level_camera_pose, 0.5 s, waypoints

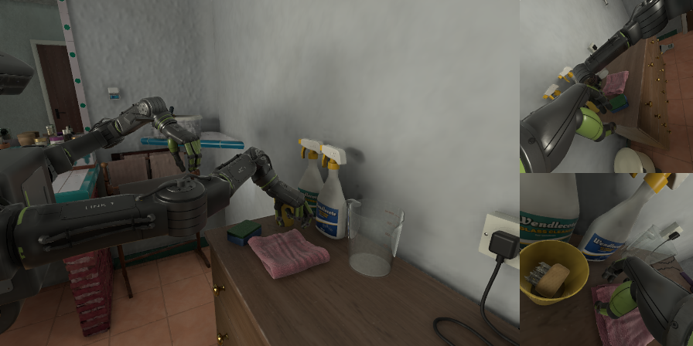R 90 376 726, 6 100 1, 98 -5 -21, 48, tips 15 16 124, 24 78 126, 7 78 125, -10 40 66, -22 39 60. L -224 217 792, 16 98 -9, -86 18 48, 24, tips 15 -27 124, 24 -66 125, 6 -66 125, -10 -40 66, -22 -39 60. Camera 427, -1 29 96, 100 2 0
R522594432506600501598495479048t500500500i500500500m500500500r500500500l500500500 L444554448516598491414518548024t500500500i500500500m500500500r500500500l500500500

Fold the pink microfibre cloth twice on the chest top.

R519596432527596494585474454041t500502501i500498500m500497500r500499500
